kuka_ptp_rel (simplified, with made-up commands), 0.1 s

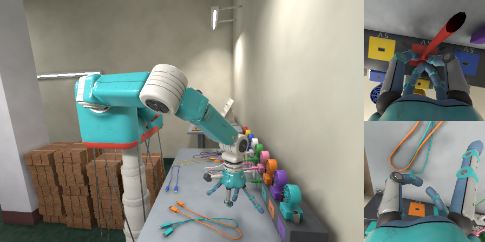R joints 86 45 -113 83 101 -51 -17, 493 -244 62, -1 1 -100, 39 92 0, 13, tips 0 -13 111, 90 0 114, 0 13 111, -92 0 112. L joints 64 55 -109 94 -17 -48 95, 569 324 50, 87 -3 -49, -39 57 -72, 2, tips 0 13 119, 18 0 122, 0 -3 115, -6 0 116. Torso joints 517. Base. Camera 466 -827 465, -22 96 -19, 97 22 -5

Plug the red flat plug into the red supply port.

L: GRIP(0.0)
